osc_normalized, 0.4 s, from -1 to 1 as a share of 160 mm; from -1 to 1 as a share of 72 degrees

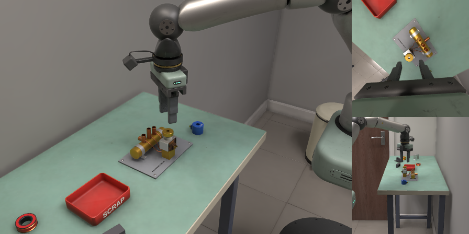R 451 457 136, 0 0 -100, 84 -55 0, 46. Camera 38 1046 560, 47 -71 -52, -83 -55 0

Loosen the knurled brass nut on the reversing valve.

[-0.010, 0.014, -0.236, 0.000, 0.000, 0.000, 0.17]
